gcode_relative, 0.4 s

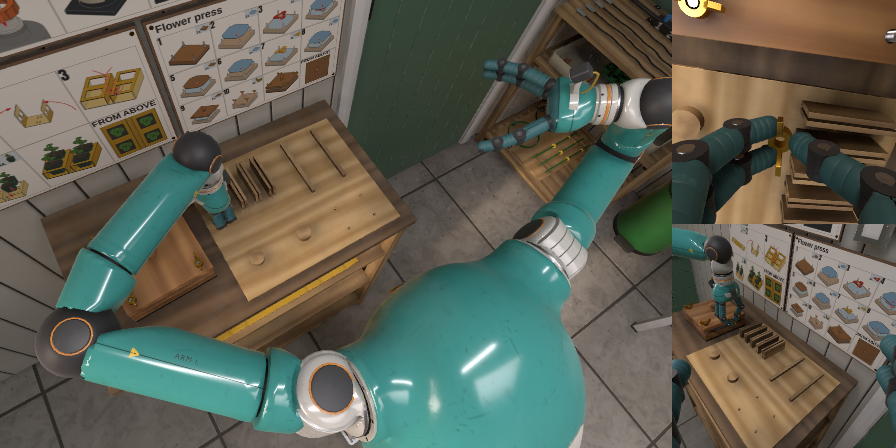R 317 -218 391, 66 67 -34, 74 -65 15, 126, tips 0 -75 146, 12 74 147, -12 74 147. L 509 220 104, 9 -1 -100, 99 12 9, 6, tips 0 12 145, 12 -11 146, -12 -11 146. Base. Camera 83 292 892, 32 -31 -89, -54 -84 10

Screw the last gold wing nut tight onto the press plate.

T2 G91 G1 X54.0 Y56.2 Z25.2 A-0.7 B4.2 C16.5 S0.0
